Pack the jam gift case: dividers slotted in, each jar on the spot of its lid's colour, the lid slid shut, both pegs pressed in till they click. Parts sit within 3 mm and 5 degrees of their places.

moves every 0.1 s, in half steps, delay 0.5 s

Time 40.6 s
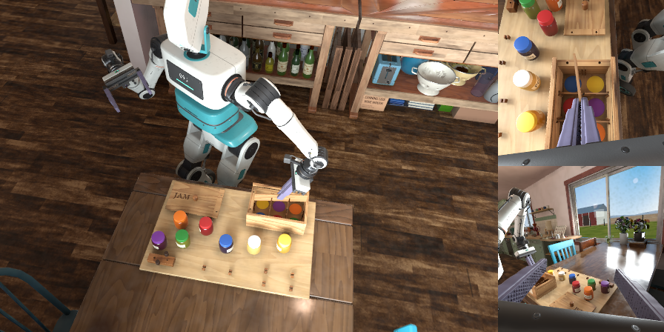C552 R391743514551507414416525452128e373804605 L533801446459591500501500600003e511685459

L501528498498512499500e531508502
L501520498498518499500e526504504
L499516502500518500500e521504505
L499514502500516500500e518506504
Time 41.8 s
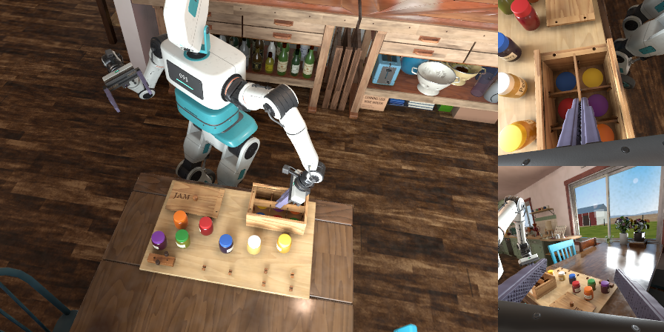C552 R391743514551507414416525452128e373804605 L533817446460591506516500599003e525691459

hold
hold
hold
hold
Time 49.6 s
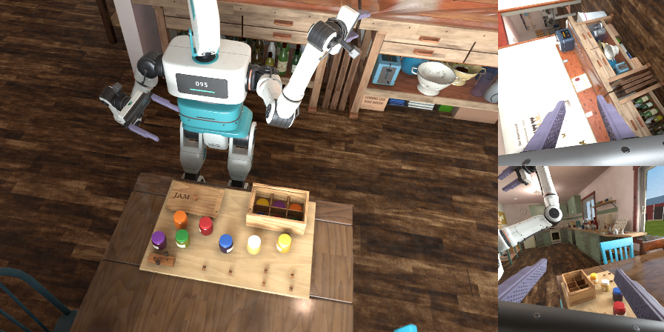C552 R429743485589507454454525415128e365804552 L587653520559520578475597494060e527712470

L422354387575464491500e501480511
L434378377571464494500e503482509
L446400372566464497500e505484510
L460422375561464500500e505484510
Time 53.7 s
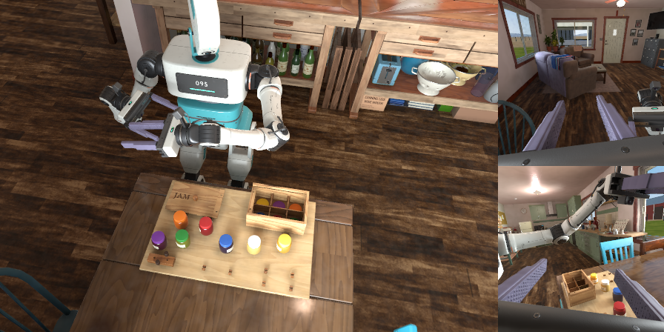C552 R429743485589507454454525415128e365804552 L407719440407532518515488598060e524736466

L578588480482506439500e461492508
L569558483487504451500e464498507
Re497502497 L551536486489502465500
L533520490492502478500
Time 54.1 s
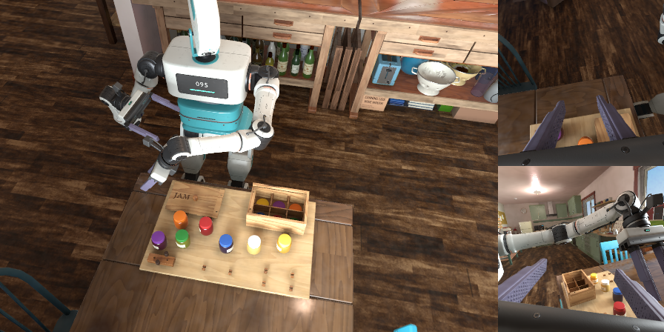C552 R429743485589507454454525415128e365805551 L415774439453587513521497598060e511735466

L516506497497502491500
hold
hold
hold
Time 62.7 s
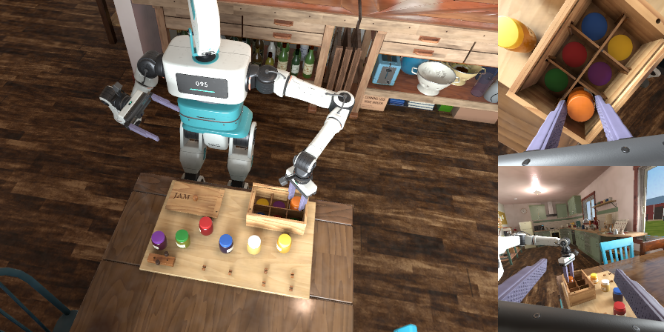C552 R429743485589507454454525415128e365804552 L552819451500600500442500581054e591741514

L418492474496488505500
L403496469496488507500
L396500469496486507500
L396504469494486506500
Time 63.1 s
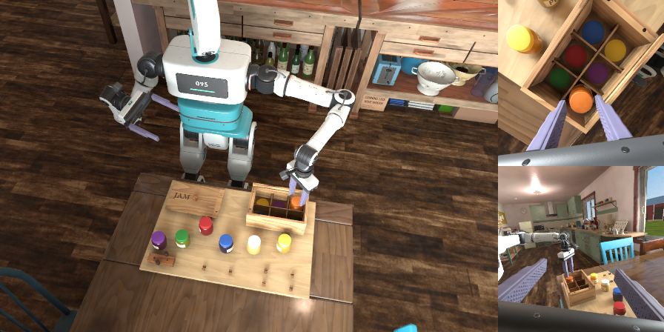C552 R429743485589507454454525415128e365804552 L551809450500600500441500581054e591739514

L396504469493486508500e455504440
L397502467493486508500
L397500467492488506500
L396502469492488506500
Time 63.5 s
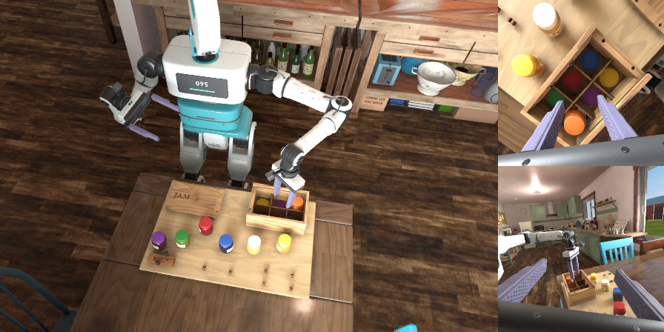C552 R429743485589507454454525415128e365804552 L537807446497600497436500577063e586740504

L396504469494486506500
L396504469494486506500
L396502469492486506500
L397502467492486506500
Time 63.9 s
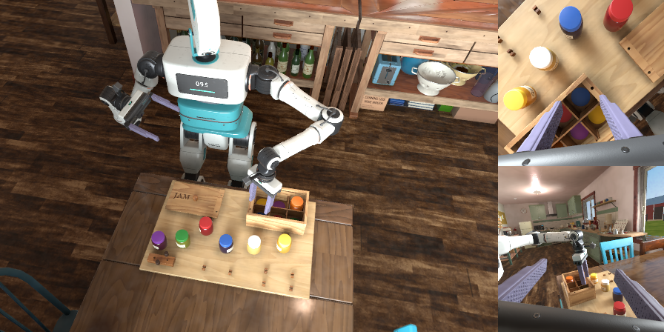C552 R429743485589507454454525415128e365805552 L514807439493599493428500570070e576742490

L397502467492488506500
L398504470492488506500
L398504470492486506500
L399502468490486505500
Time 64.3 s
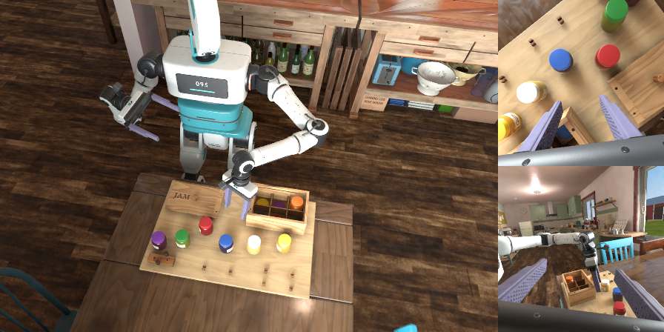C552 R429743485589507454454525415128e365805552 L488808432489598486421500561070e560745478

L397502467490488505500
L397502467490488505500
L399502468491486503500
L403502469492486504500
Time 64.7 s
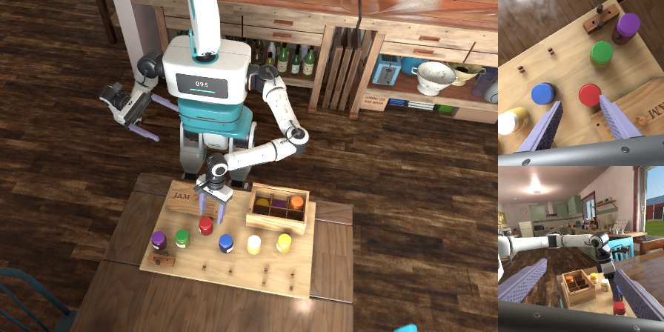C552 R429743485589507454454525415128e365805552 L465809425488597480415500552070e542746470

L408502471492488504500
L425500477492492504500
L449500483493494502500
L472500489495496503500
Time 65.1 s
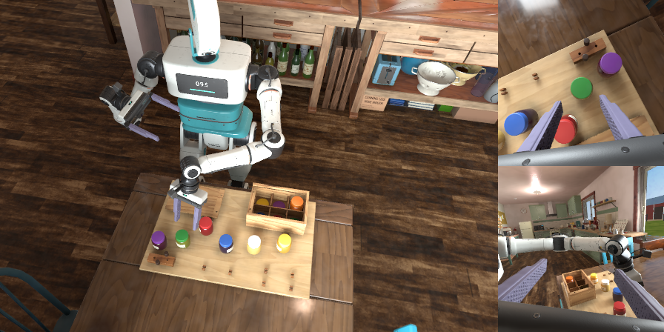C552 R429743485589507454454525415128e365805552 L442809418487595473410500543070e520747466

L489500494
hold
hold
hold
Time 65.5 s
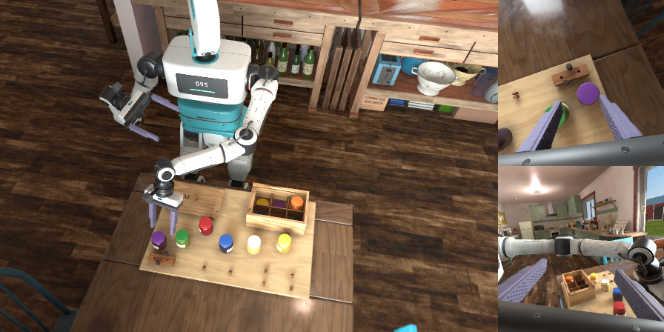C552 R429743485589507454454525415128e365805552 L422810412488594467406500535070e497746469

L499512496
L498524493
L498536493
L498542493
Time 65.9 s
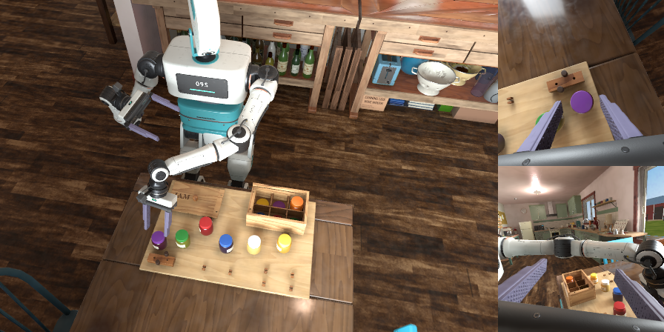C552 R429743485589507454454525415128e365805552 L419810411487593465406500533070e493746471

L497536495
L499526497
L500514500
L500504500
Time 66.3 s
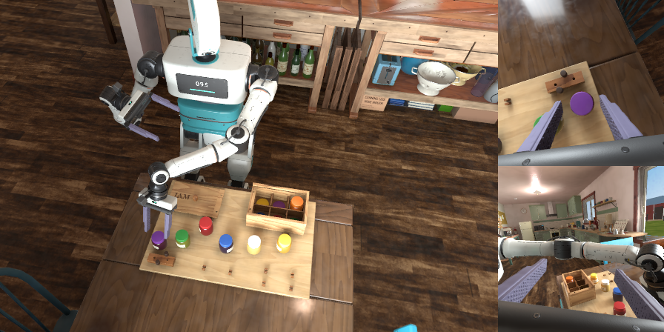C552 R429743485589507454454525415128e365805552 L418813410487593465406500533070e492747471

L500500500
L500500500498500499460
L500500500500500500460
L500500500500500500460
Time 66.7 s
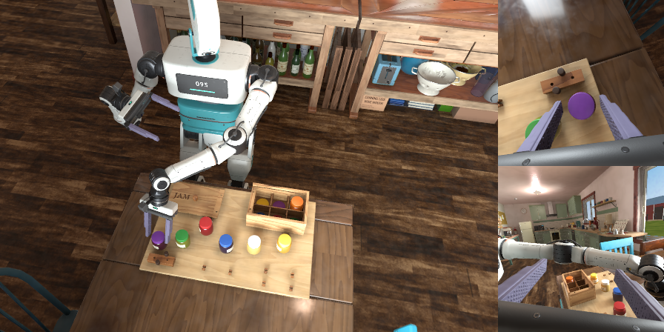C552 R429743485589507454454525415128e365805552 L418821409487593465406500533070e489751473

hold
L500500500500500500460
L501500498500500500460
L501496498500500500490
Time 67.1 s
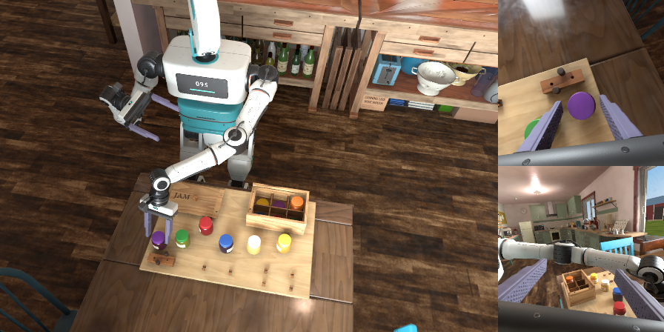C552 R429743485589507454454525415128e365805552 L418821409488593465406500533070e490751473

L500482500500500500490
L500462500500500500490
L502436501
L508422503
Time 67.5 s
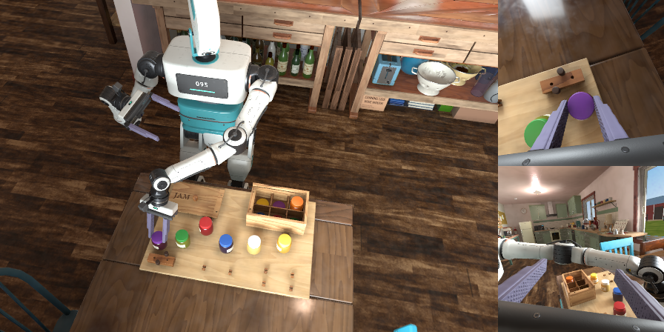C552 R429743485589507454454525415128e365805552 L418821409487593465406500533047e490751473

L524428510
L547448518500498500500
L571470526500496500500
L592484535
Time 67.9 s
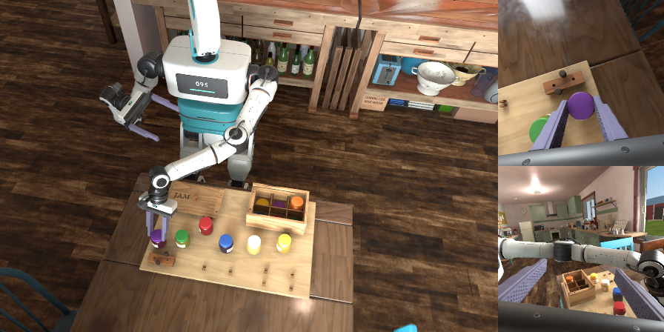C552 R429743485589507454454525415128e365805552 L418815409488593465406500533047e490749472

L600492540503496499500
L602492541503494499500
L600492540
L603492539503496499500
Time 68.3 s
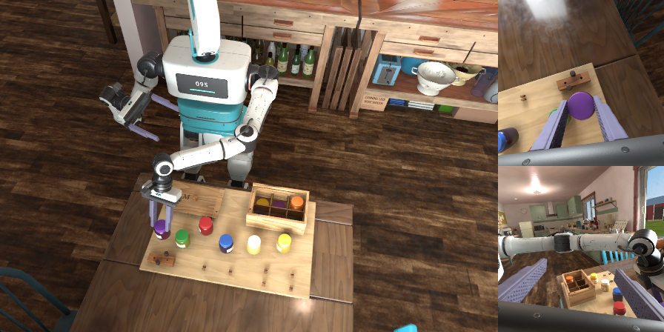C552 R429743485589507454454525415128e365805552 L425801412488592464405500532047e499743469

L603494539503494499500
L602494541
L602492541500496500500
L603490539500494500500
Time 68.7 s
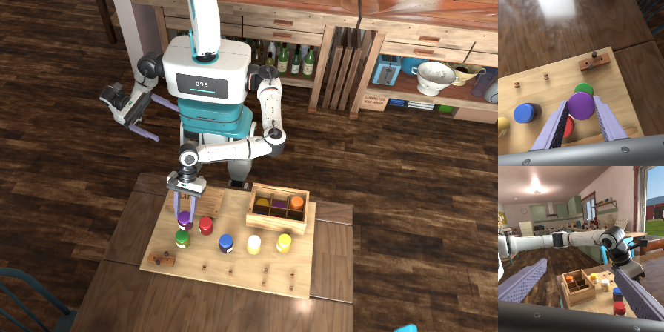C552 R429743485589507454454525415128e365805552 L447799420489592463404500529047e524743466

L601492538503494499500e589488549
Re501498503 L600492540503496499500e588486559
L602490541503496499500
L603492539500494500500
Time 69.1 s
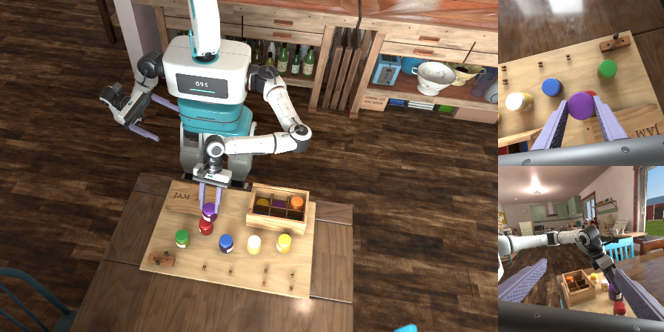C552 R429743485589507454454525415128e365805552 L467797428490593464404500527047e546743471

L601492538
L601492538503496499500
L601490538503494499500
L599490538
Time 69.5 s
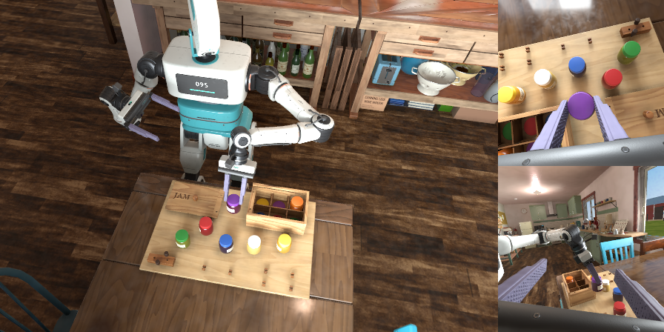C552 R429743485589507454454525415128e365805551 L492795437491593463403500523047e567741482

L594494536500496500500
L582500534
L556510523501498498500
L530516510
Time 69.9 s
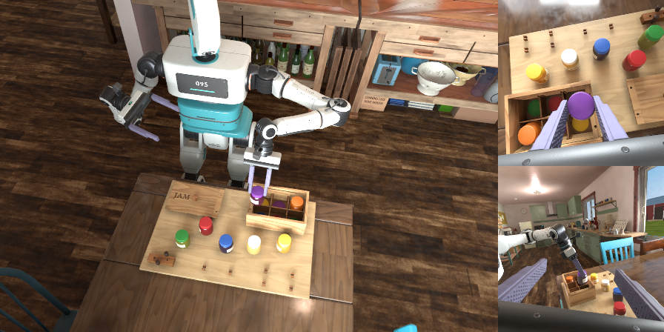C552 R429743485589507454454525415128e365804552 L515793446492593463402500519047e585739501

L511514504
hold
L500500500500498500500
L500498500
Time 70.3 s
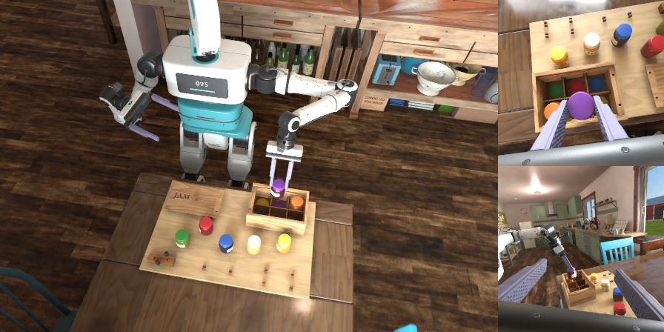C552 R429743485589507454454525415128e365804552 L534792453493593463401499517047e595736525

hold
L500502500
L501518498
L501538498
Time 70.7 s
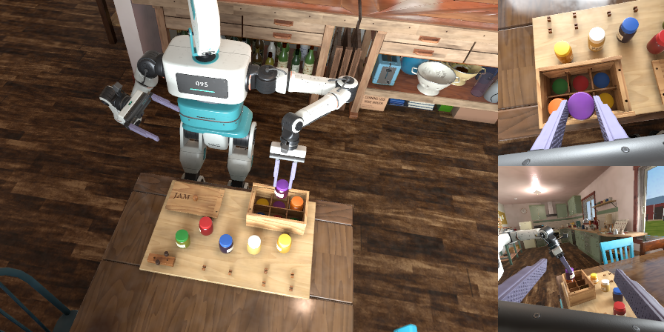C552 R429743485589507454454525415128e365804552 L536795454494593463401500517047e596735530

L501558498
L500572500
L499572502
L499566502
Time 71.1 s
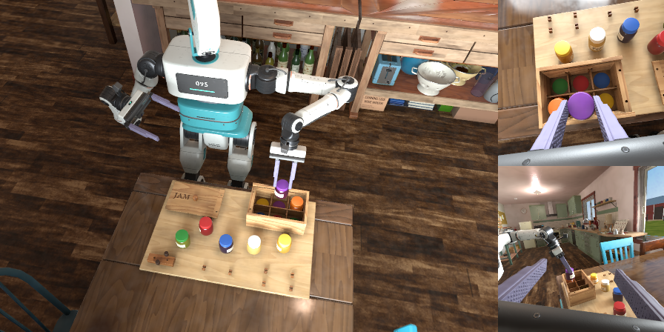C552 R429743485589507454454525415128e365804552 L536796454494593463401500516047e596735529

L498548499
L500528500
L499512502
L499504502
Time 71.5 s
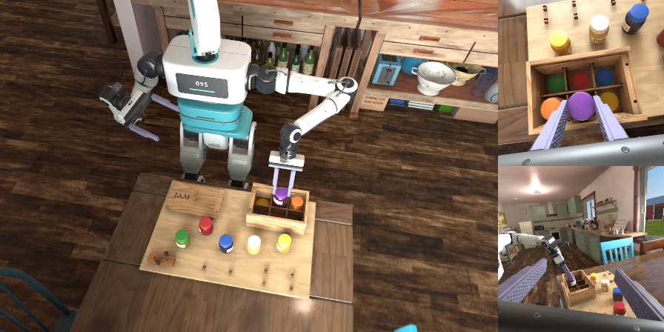C552 R429743485589507454454525415128e365804552 L536809454494593463401500516047e596736528

hold
hold
L500502500500500500510
L500502500500500500507
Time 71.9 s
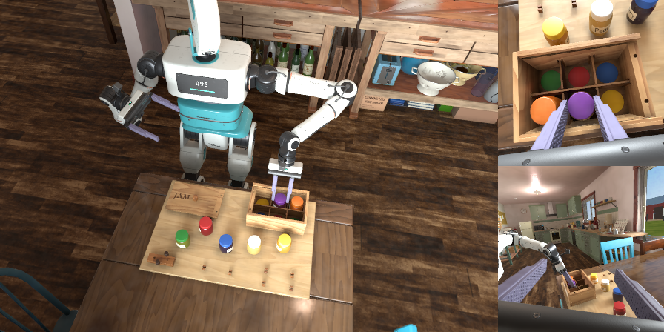C552 R429743485589507454454525415128e365804552 L536819454494593463401500516047e595738526

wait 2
L500490500
L500476500
L497462497
L489456496
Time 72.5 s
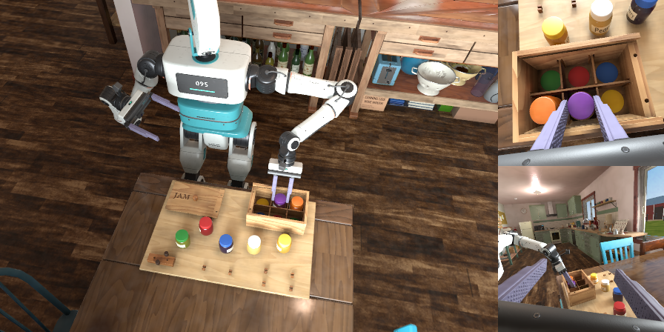C552 R429743485589507454454525415128e365804552 L536819454494593463401500516051e595738526

L470460490498500499516
L445476482497500501500
L425490473496500501500e475518418
L414496467496500501500
